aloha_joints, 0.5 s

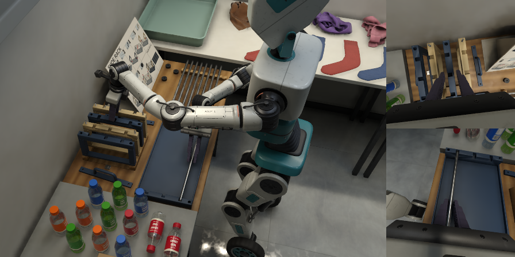R joints 33 -2 -67 87 -135 74 -30, 314 197 753, -8 51 -85, 99 16 0, 18. L joints 83 22 -79 51 -107 83 37, 667 224 916, 19 2 -98, 15 -99 1, 37. Torso joints 366. Base. Camera -28 1222 2174, 21 -63 -75, -93 -37 4
[1.454, 0.389, -1.380, 0.889, -1.859, 1.454, 0.643, 0.29, 0.570, -0.037, -1.170, 1.512, -2.354, 1.284, -0.526, 0.14, 0.366, 0.000, 0.000, 0.000]

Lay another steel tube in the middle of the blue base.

[1.454, 0.389, -1.380, 0.889, -1.860, 1.454, 0.643, 0.29, 0.595, 0.041, -1.134, 1.655, -2.307, 1.366, -0.490, 0.14, 0.366, 0.000, 0.000, 0.000]
